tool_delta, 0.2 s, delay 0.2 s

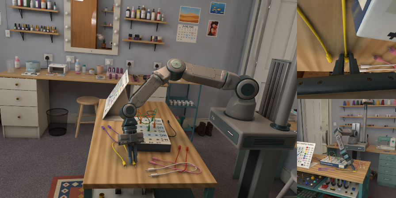R -15 577 928, 21 85 -49, 92 0 39, 11. Base. Camera 1393, 3 29 96, 100 -9 0

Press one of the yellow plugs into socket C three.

R493513435517502471489 B500500500
